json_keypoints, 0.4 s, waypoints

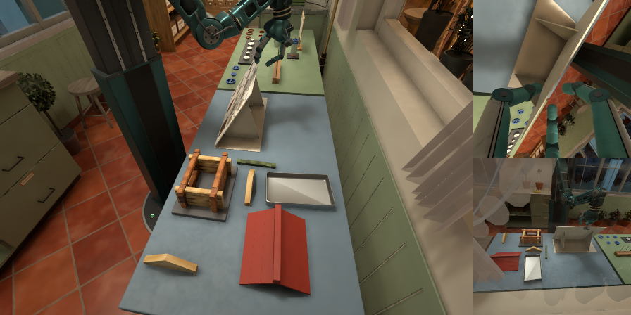R 249 346 295, -38 -22 -90, -80 -41 44, 39, tips 0 -28 152, 24 14 152, -24 14 152. Base. Camera 747 -400 666, -46 53 -71, 77 63 -3
{"arm": {"points": [294.9, 372.0, 403.5, 273.3, 358.0, 282.5, 225.7, 333.6, 308.4], "thumb": [0.0, -28.2, 152.3], "index": [24.1, 13.9, 152.2], "middle": [-24.2, 14.0, 152.5]}, "base": [0.0, 0.0, 0.000]}

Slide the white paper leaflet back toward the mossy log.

{"arm": {"points": [287.6, 377.3, 402.1, 264.7, 364.6, 281.2, 218.3, 337.5, 307.7], "thumb": [0.0, -28.4, 152.4], "index": [24.3, 13.9, 152.3], "middle": [-24.3, 14.4, 152.5]}}
